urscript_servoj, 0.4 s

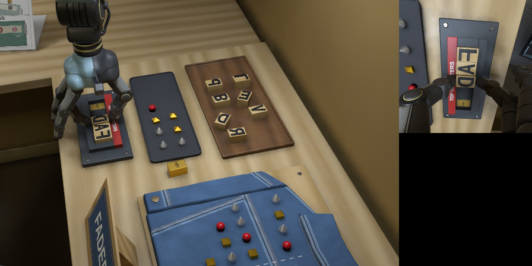R joints -6 37 36 134 -57 25 -107, 419 279 22, 0 0 -100, -95 -30 0, 37, tips 0 -31 176, 30 95 176, 0 30 178, -30 95 176. Torso joints 495. Camera 709 -760 873, -5 76 -65, 100 4 -2
servoj([-0.1057, 0.6520, 0.6313, 2.3389, -0.9889, 0.4373, -1.8689])
rq_move(192)
set_thumb([0.000, -0.031, 0.176])
set_index([0.030, 0.095, 0.176])
set_middle([0.000, 0.030, 0.178])
set_ring([-0.030, 0.095, 0.176])
set_torso([0.495])

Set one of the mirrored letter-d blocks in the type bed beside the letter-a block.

servoj([-0.1005, 0.6484, 0.6377, 2.3389, -0.9809, 0.4417, -1.8720])
rq_move(172)
set_thumb([0.000, -0.038, 0.176])
set_index([0.030, 0.121, 0.161])
set_middle([0.000, 0.035, 0.178])
set_ring([-0.030, 0.121, 0.160])
